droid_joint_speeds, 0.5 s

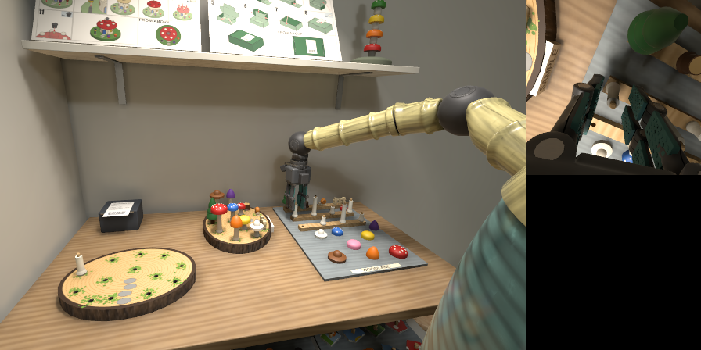R joints 112 33 49 72 -62 -70 27, 917 -300 78, 0 0 -100, 0 -100 0, 36. Torso joints 598. Base. Camera 99 239 480, 86 -42 -29, -42 -90 4

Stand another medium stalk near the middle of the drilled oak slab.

[-0.05, 0.00, 0.01, -0.01, -0.03, 0.04, 0.01, 0.68, 0.002, 0.000, 0.000, 0.000]
